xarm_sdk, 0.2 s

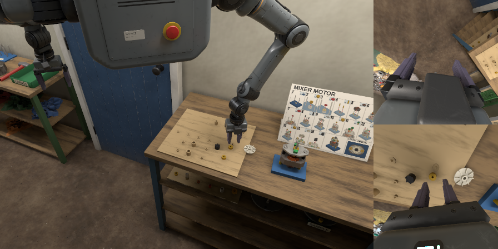R 117 -368 74, 0 0 -100, -14 -99 0, 36. L 318 389 385, 0 0 -100, 0 -100 0, 94. Base. Camera -754 51 995, 74 -16 -66, -22 -98 -1
right.set_servo_cartesian([116.6, -367.6, 74.2, -179.7, 0.0, -7.9])
right.set_gripper_position(323)
left.set_servo_cartesian([318.0, 388.6, 384.8, -179.9, 0.0, 0.0])
left.set_gripper_position(850)
base.move(0.0, 0.0, 0.0)

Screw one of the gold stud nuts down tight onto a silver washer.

right.set_servo_cartesian([122.5, -359.9, 51.9, -180.1, -0.1, -6.8])
left.set_servo_cartesian([317.9, 388.3, 384.7, -180.0, 0.0, 0.0])
base.move(0.0, -0.1, 0.0)
